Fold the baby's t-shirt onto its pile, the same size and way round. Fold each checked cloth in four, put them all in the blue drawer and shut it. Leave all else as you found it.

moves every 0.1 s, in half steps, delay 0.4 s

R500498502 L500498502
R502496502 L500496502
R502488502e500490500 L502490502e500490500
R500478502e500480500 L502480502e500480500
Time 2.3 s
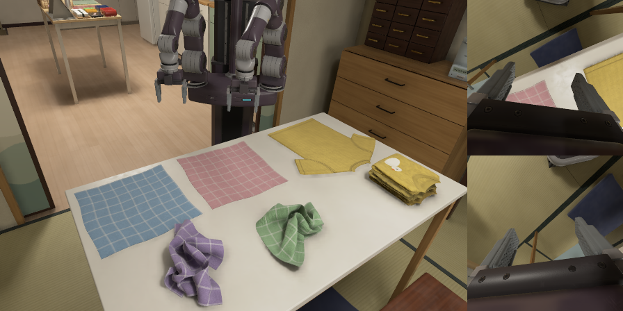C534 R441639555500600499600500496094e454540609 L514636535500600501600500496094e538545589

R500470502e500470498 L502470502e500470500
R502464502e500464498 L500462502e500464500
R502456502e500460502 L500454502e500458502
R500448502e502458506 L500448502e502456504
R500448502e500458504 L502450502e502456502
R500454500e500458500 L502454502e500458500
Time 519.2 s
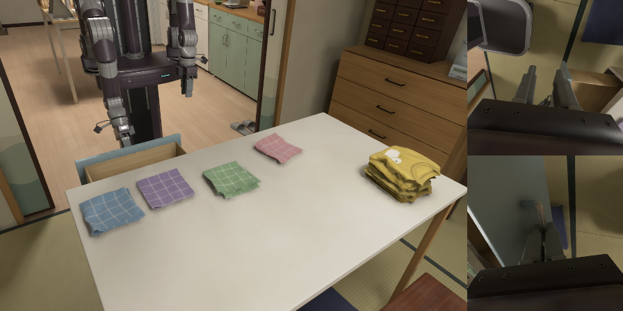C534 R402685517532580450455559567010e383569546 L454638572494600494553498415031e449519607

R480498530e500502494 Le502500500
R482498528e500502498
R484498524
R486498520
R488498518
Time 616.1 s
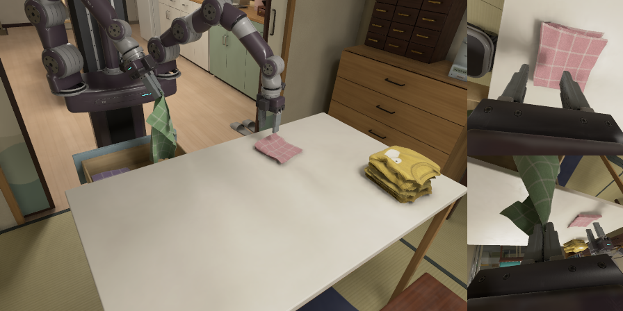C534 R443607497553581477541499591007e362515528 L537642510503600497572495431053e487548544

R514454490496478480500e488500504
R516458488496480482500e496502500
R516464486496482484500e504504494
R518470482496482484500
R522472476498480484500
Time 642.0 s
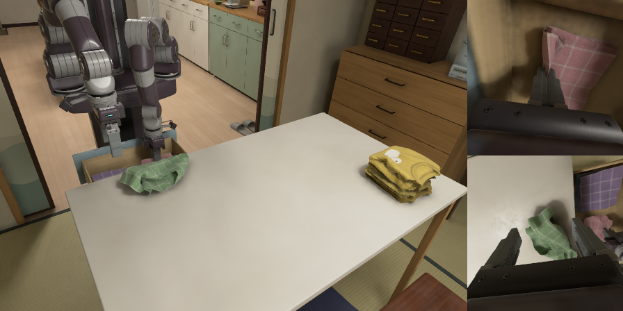C534 R420622438502600496447505585085e382532490 L429688516500600500553500415004e429562510

L498500506
L498500506498500500507
L496500506
L496498506
L496496508
L496492510
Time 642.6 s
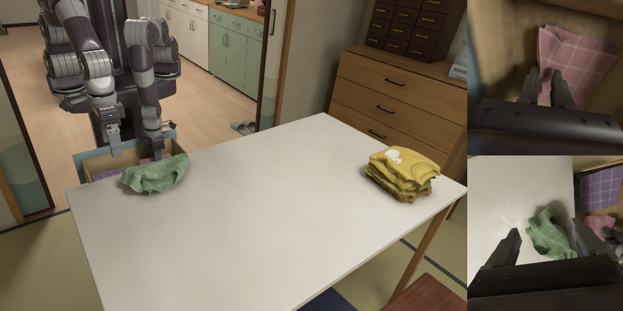C534 R420622438502600496447505585085e382532490 L428689517500600500553500415030e428562510

L494488510
L494486510
L496482506
L498480504500500500503
L500476504
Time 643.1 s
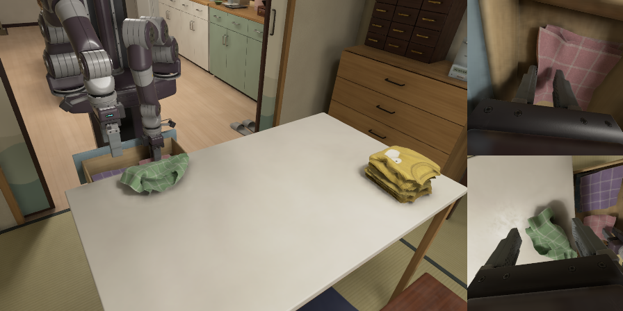C534 R420622438502600496447505585085e382532490 L427688519500600500554500416030e427562510

L502472500500500500506
L504468498
L504464496500500500505
L506460496
L510458496502500500505
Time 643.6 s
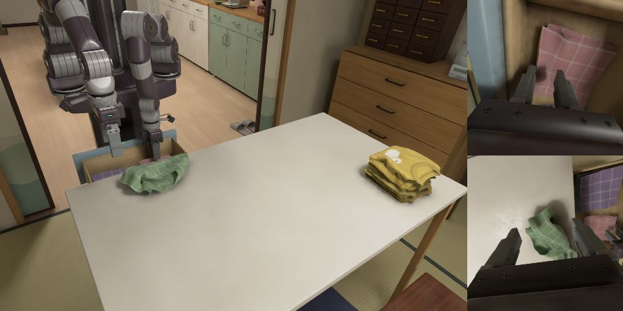C534 R420622438502600496447505585085e382532490 L427681520500600500553500415039e426555514

L514456492
L518456490500500500506
L528452484
L536446480500500498506
L542442476
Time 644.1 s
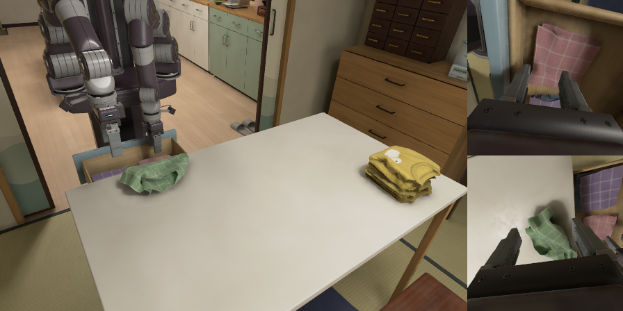C534 R420622438502600496447505585085e382532490 L428672518500600500553500415049e428546519

L548440470500500500506
L554440469
L558438469500500500505
L560440467
L560442467500500498505
